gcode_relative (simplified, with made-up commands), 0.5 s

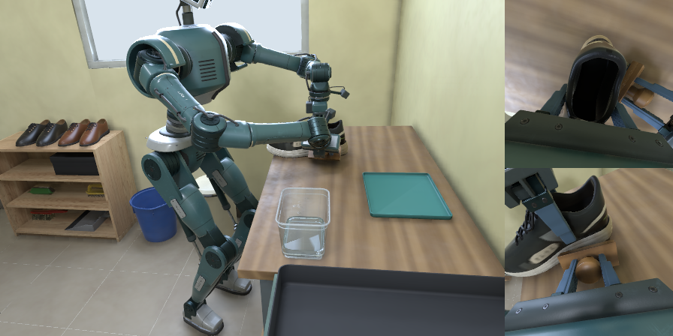R 489 32 45, -16 77 -61, 99 16 -5, 37. L 445 112 74, -1 2 -100, 35 -94 -3, 70. Base. Camera 853 -1054 517, -46 78 -42, 87 48 -7

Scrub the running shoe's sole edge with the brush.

T1 G91 G1 X79.3 Y30.1 Z3.7 A0.9 B0.2 C-0.4 S0.0
T2 G91 G1 X0.0 Y0.0 Z0.0 A0.0 B0.0 C0.0 S60.6
